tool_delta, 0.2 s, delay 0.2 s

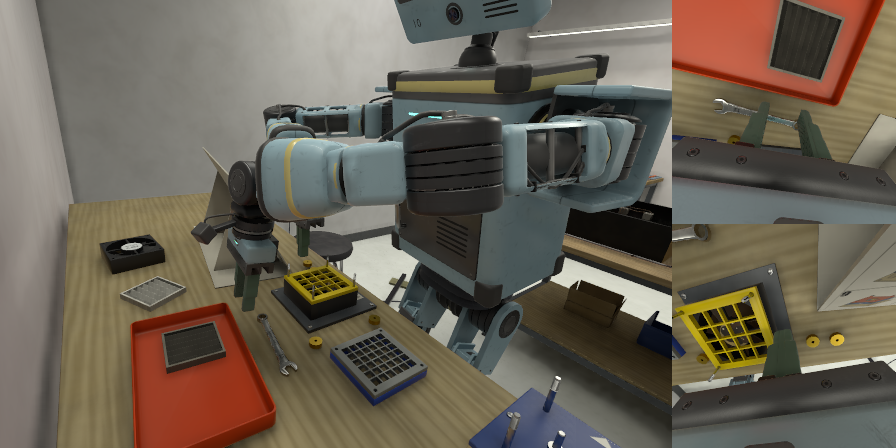R -52 340 735, 4 100 -4, -56 6 82, 0. L -137 339 522, -11 99 -4, -52 -2 85, 37. Base. Camera 432, 3 34 94, 100 -8 0

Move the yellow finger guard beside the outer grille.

R501498513501500498501 L405487467498494497463 B500500500
